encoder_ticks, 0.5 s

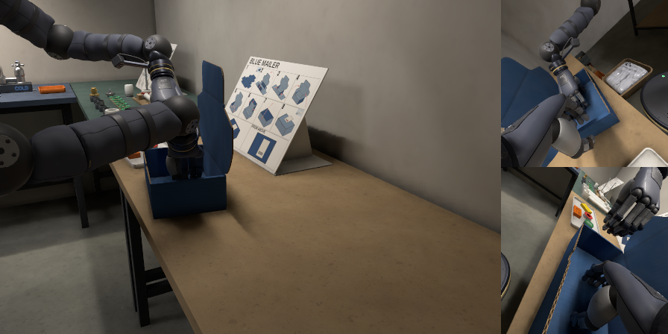R joints 16 22 -29 89 54 -67 -49, 474 -104 817, 1 0 -100, 33 94 1, 62, tips 15 8 124, 21 85 125, 4 86 125, -13 86 121, -28 88 109. L joints 49 31 -64 87 -95 66 125, 486 54 911, 1 -1 -100, 12 99 -1, 29, tips 15 -25 124, 21 -68 125, 4 -69 126, -12 -69 122, -27 -72 109. Torso joints 802. Base. Camera 249 -892 1170, 43 84 -34, 89 -45 1
2230,2293,1723,3064,2657,1281,1488,62,15,8,124,21,85,125,4,86,125,-13,86,121,-28,88,109,2605,2396,1317,3038,970,2800,3469,29,15,-25,124,21,-68,125,4,-69,126,-12,-69,122,-27,-72,109,802,0,0,2048

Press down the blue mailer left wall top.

2229,2289,1721,3040,2664,1292,1469,63,12,11,124,21,85,125,3,90,127,-13,86,121,-28,88,109,2607,2389,1317,3021,974,2801,3458,29,15,-25,124,21,-68,125,4,-69,126,-12,-69,122,-27,-72,109,802,0,0,2048
